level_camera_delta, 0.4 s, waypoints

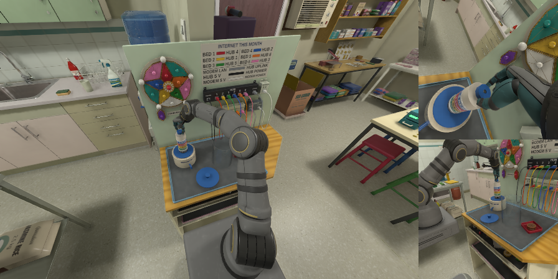R -162 506 591, -1 100 1, -77 -1 64, 17, tips 12 19 105, 13 61 105, 5 37 62. Base. Head -18 44. Camera 766, 0 69 72, 100 0 0

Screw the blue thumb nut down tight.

R498495499503620502484t501510497i501490498m500500498 B500500500 E501500
